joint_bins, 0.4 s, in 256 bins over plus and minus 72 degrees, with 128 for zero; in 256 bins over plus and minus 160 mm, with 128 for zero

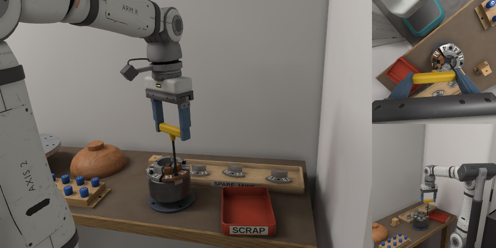R joints 10 -9 113 0 77 -160, 395 -63 206, -1 0 -100, 51 86 -1, 81. Torso joints 396. Camera -198 -310 438, 89 32 -32, 31 -95 -8

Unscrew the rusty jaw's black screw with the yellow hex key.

128 128 128 128 128 198 166 128
